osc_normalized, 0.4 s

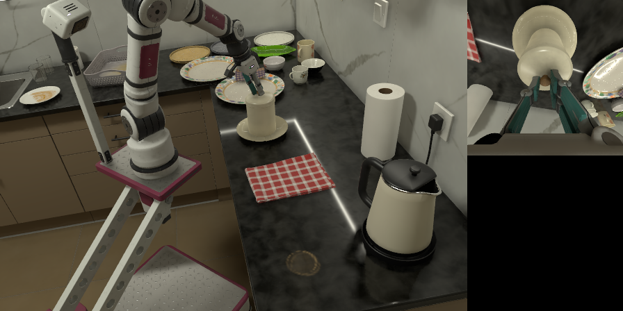R 666 -187 181, 30 -15 -94, 43 90 0, 19. Camera -383 -950 816, 61 54 -58, 60 -79 -11

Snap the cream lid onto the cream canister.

[0.000, 0.005, -0.051, 0.000, 0.000, 0.000, 0.99]
